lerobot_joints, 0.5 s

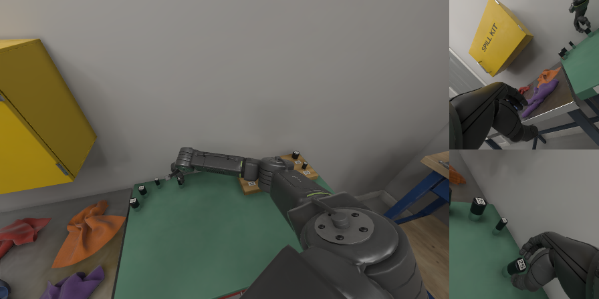R joints 50 38 -61 82 34 -59 46, 623 -222 882, 0 0 -100, 100 -4 0, 35, tips 13 16 104, 20 64 105, 5 64 105, -8 34 55, -18 33 50. L joints -54 75 -26 143 -67 -64 111, 265 260 900, 50 0 -87, -87 0 -50, 39, tips 13 -14 105, 18 -66 105, 3 -65 105, -11 -65 102, -23 -67 92. Torso joints 782. Base. Head -40 40. Camera 118 -54 1462, 59 -49 -64, -64 -77 0
{"right_j1.pos": 50.1, "right_j2.pos": 38.4, "right_j3.pos": -60.9, "right_j4.pos": 81.6, "right_j5.pos": 34.4, "right_j6.pos": -59.3, "right_j7.pos": 45.8, "right_grip.pos": 44, "right_thumb_x.pos": 12.7, "right_thumb_y.pos": 16.1, "right_thumb_z.pos": 104.0, "right_index_x.pos": 20.4, "right_index_y.pos": 63.6, "right_index_z.pos": 105.1, "right_middle_x.pos": 5.4, "right_middle_y.pos": 63.9, "right_middle_z.pos": 104.7, "right_ring_x.pos": -8.0, "right_ring_y.pos": 34.2, "right_ring_z.pos": 55.0, "right_little_x.pos": -18.1, "right_little_y.pos": 32.8, "right_little_z.pos": 50.3, "left_j1.pos": -54.2, "left_j2.pos": 74.7, "left_j3.pos": -26.1, "left_j4.pos": 142.9, "left_j5.pos": -66.6, "left_j6.pos": -63.7, "left_j7.pos": 110.7, "left_grip.pos": 49, "left_thumb_x.pos": 12.6, "left_thumb_y.pos": -13.6, "left_thumb_z.pos": 104.7, "left_index_x.pos": 17.9, "left_index_y.pos": -65.7, "left_index_z.pos": 105.4, "left_middle_x.pos": 3.0, "left_middle_y.pos": -65.4, "left_middle_z.pos": 105.2, "left_ring_x.pos": -10.8, "left_ring_y.pos": -65.5, "left_ring_z.pos": 102.5, "left_little_x.pos": -22.9, "left_little_y.pos": -67.2, "left_little_z.pos": 92.0, "t1.pos": 782.3, "forward.pos": 0.0, "left.pos": 0.0, "turn_left.pos": 0.0, "pan.pos": -40.0, "tilt.pos": 39.9}

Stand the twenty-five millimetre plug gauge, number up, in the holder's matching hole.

{"right_j1.pos": 49.3, "right_j2.pos": 37.8, "right_j3.pos": -61.0, "right_j4.pos": 80.3, "right_j5.pos": 33.6, "right_j6.pos": -57.9, "right_j7.pos": 45.9, "right_grip.pos": 45, "right_thumb_x.pos": 12.8, "right_thumb_y.pos": 15.0, "right_thumb_z.pos": 104.0, "right_index_x.pos": 20.6, "right_index_y.pos": 63.8, "right_index_z.pos": 105.1, "right_middle_x.pos": 5.4, "right_middle_y.pos": 63.3, "right_middle_z.pos": 104.5, "right_ring_x.pos": -8.0, "right_ring_y.pos": 34.1, "right_ring_z.pos": 54.4, "right_little_x.pos": -18.0, "right_little_y.pos": 32.9, "right_little_z.pos": 50.6, "left_j1.pos": -54.2, "left_j2.pos": 74.7, "left_j3.pos": -26.1, "left_j4.pos": 142.9, "left_j5.pos": -66.7, "left_j6.pos": -63.7, "left_j7.pos": 110.7, "left_grip.pos": 49, "left_thumb_x.pos": 12.7, "left_thumb_y.pos": -13.3, "left_thumb_z.pos": 104.7, "left_index_x.pos": 17.9, "left_index_y.pos": -65.8, "left_index_z.pos": 105.4, "left_middle_x.pos": 3.1, "left_middle_y.pos": -65.7, "left_middle_z.pos": 105.1, "left_ring_x.pos": -10.8, "left_ring_y.pos": -65.5, "left_ring_z.pos": 102.5, "left_little_x.pos": -22.9, "left_little_y.pos": -67.3, "left_little_z.pos": 92.0, "t1.pos": 782.3, "forward.pos": 0.0, "left.pos": 0.1, "turn_left.pos": 0.0, "pan.pos": -40.0, "tilt.pos": 39.9}
